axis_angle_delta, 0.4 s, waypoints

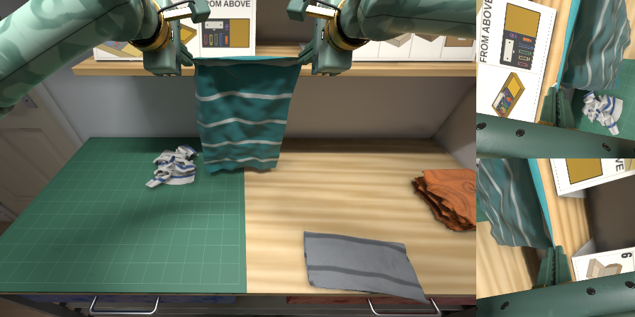R 621 -142 1230, 81 17 -56, 57 -1 82, 2. L 622 113 1227, 80 -18 -57, -58 1 -81, 2. Base. Head 0 43. Camera 155 0 1368, 73 0 -68, 0 -100 0

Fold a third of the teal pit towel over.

right position: -6.8 0.0 -5.1; rotation: 0.01 1.00 0.00 14.8; gripper: 0.3
left position: -6.9 0.2 -5.1; rotation: 0.02 1.00 0.00 15.1; gripper: 0.3
base: 0.0 0.0 0.0
head: 0.0 0.1
